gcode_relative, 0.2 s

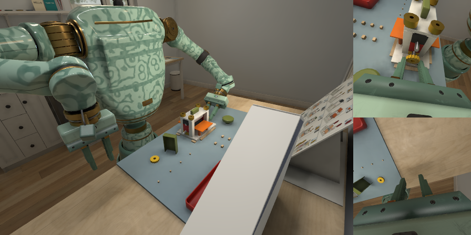R 366 -326 159, 0 0 -100, -9 -100 0, 34. L 348 200 41, -2 -80 -60, -100 2 1, 31. Base. Camera 739 -423 450, -61 63 -49, 74 67 -7

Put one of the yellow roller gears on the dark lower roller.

T2 G91 G1 X0.2 Y-4.9 Z-0.1 A0.0 B0.0 C0.0 S21.4
